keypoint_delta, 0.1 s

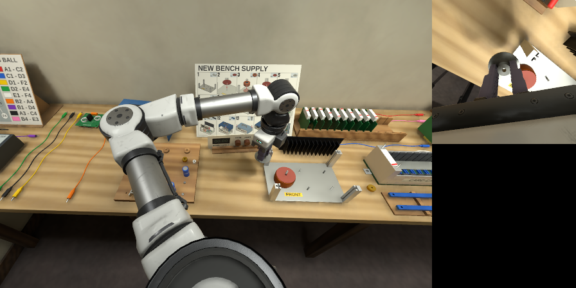R 157 486 391, -1 100 1, 68 0 73, 21. Base. Head 0 48. Camera 608, 0 74 67, 100 0 0

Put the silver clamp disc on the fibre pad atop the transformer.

R553500480509500508493500492 B500500500
